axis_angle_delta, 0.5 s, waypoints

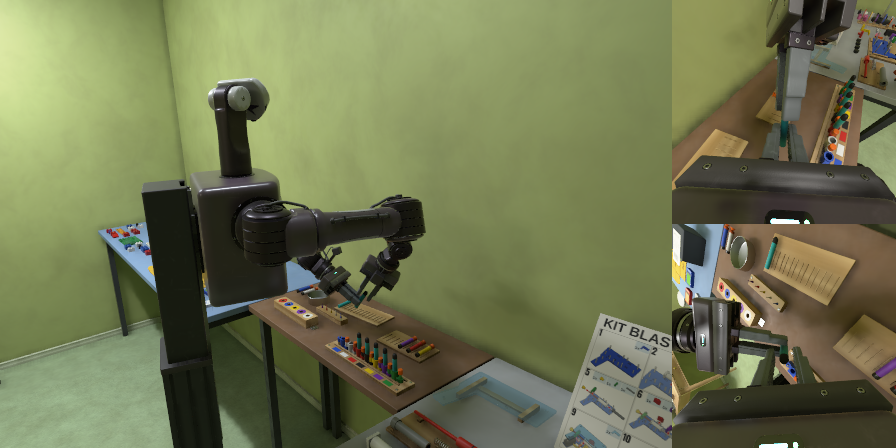R 428 166 150, -36 44 -82, 71 -44 -54, 25. L 410 187 124, 53 -63 -57, -77 -64 0, 10. Base. Camera -94 -1100 741, 32 91 -26, 94 -34 -5

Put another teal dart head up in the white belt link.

right position: -0.1 0.1 -0.1; rotation: 0.77 -0.63 -0.11 0.2; gripper: 1.9
left position: 0.0 0.0 0.0; gripper: 0.9
